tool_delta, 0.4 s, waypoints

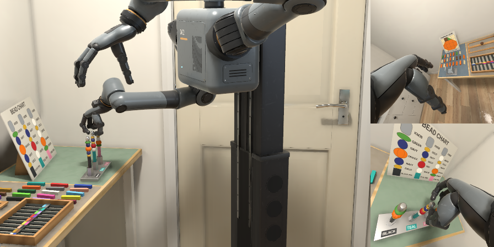R -370 486 1866, -5 100 3, -76 -6 65, 10, tips 17 28 107, 26 65 109, 6 44 75, -13 41 66. L -192 168 1156, -6 100 -1, 93 6 38, 96, tips 17 13 122, 29 -106 123, 6 -107 125, -18 -107 121. Base. Camera 639, -1 23 97, 100 2 0

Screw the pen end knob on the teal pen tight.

R507501499501508400501t499499500i500500500m500501500r500500500 L499500501500499500500 B500500500
